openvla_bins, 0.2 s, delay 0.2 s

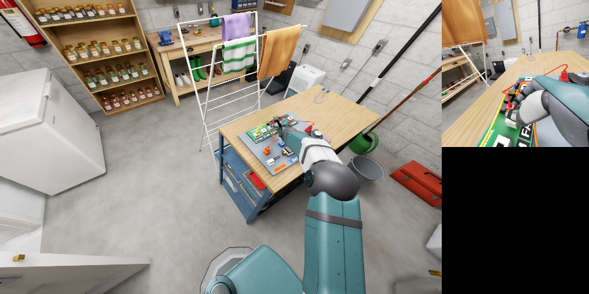R 314 -137 888, -43 -12 90, 84 -41 35, 0, tips 17 37 124, 16 58 125, 7 44 64. Base. Head 58 52. Camera 684, 0 -62 -79

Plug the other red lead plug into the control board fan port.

127 131 130 128 128 128 0 128 128 128 128 128 128 128 128 128 128 128 128 128 128
